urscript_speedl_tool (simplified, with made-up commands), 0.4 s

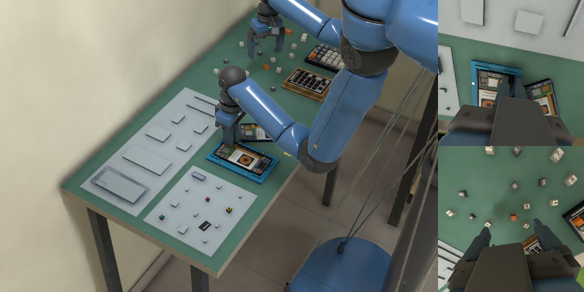R 152 1160 1608, 0 100 0, 92 0 39, 94. L 31 1204 1234, -1 100 0, 53 0 84, 14. Base. Camera 2128, 0 71 71, 100 0 0

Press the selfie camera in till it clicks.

right: speedl(in_tool([0.000, 0.000, 0.000, 0.00, 0.00, 0.00]), a=5)
right: rq_move(0)
left: speedl(in_tool([-0.001, 0.000, -0.006, 0.00, 0.00, 0.00]), a=5)
left: rq_move(219)
set_base([0.000, 0.000, 0.000])
